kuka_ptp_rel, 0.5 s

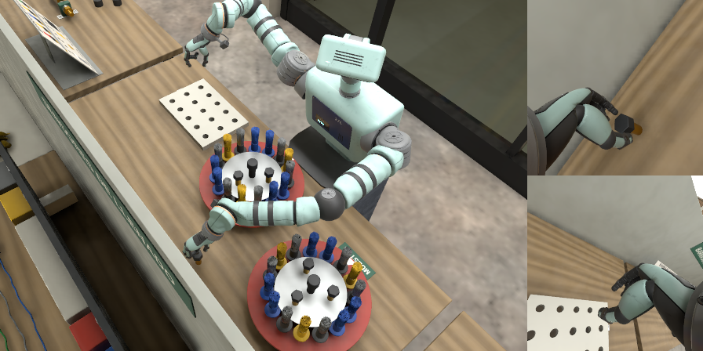R joints 114 119 -68 126 131 -119 103, 369 -421 312, 0 0 -100, 83 -55 0, 22, tips 13 15 104, 13 63 105, 5 36 62. L joints 98 30 -86 52 93 -59 56, 710 57 65, -1 0 -100, -98 19 1, 25, tips 12 -13 104, 12 -65 105, 5 -36 63. Torso joints 208. Base. Camera 973 623 1291, -40 -44 -80, -78 63 4

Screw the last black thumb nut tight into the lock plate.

R: GRIP(22.3)
L: PTP_REL {A1 -0.85, A2 -0.45, A3 -0.16, A4 -0.29, A5 -1.00, A6 0.91, A7 0.11}
L: GRIP(22.7)
L: SET_thumb({thumb_x 0.0, thumb_y -3.3, thumb_z 0.0})
L: SET_index({index_x 0.1, index_y 2.2, index_z 0.0})
